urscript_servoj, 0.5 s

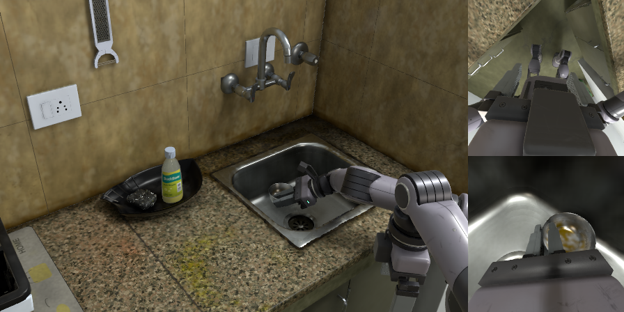R joints 96 12 126 82 143 67 -129, 539 -578 744, 84 -7 -54, 2 -99 16, 14. L joints 145 21 -99 89 -39 103 -111, 325 87 1105, 0 0 -100, 0 -100 0, 94. Torso joints 222. Camera 519 683 1745, 11 -83 -55, -99 -14 2
servoj([1.6685, 0.2040, 2.1919, 1.4360, 2.4929, 1.1728, -2.2595]) # right
rq_move(216) # right
servoj([2.5388, 0.3712, -1.7362, 1.5448, -0.6738, 1.7919, -1.9405]) # left
rq_move(0) # left
set_torso([0.222])

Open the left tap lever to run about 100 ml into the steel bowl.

servoj([1.6645, 0.2080, 2.1921, 1.4253, 2.4889, 1.1673, -2.2536]) # right
rq_move(173) # right
